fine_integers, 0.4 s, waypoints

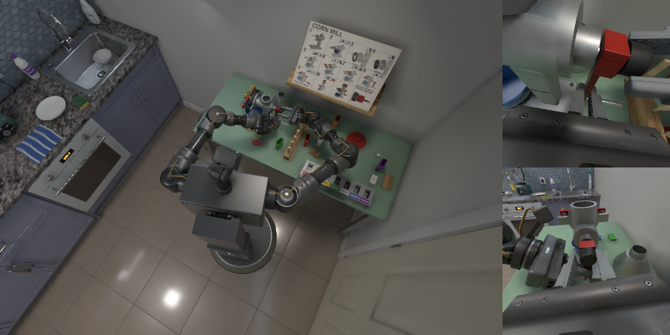R 659 -171 172, 34 89 -30, 94 -30 18, 35. L 669 -139 90, 79 -25 -56, -30 -95 0, 9. Base. Camera -253 -219 1489, 37 11 -92, 19 -98 -5
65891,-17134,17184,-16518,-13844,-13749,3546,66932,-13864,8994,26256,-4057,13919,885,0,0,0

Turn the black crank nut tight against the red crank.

66784,-17425,15881,-16536,-13814,-13694,3447,66997,-13827,8975,26194,-4030,14032,594,-2,1,6
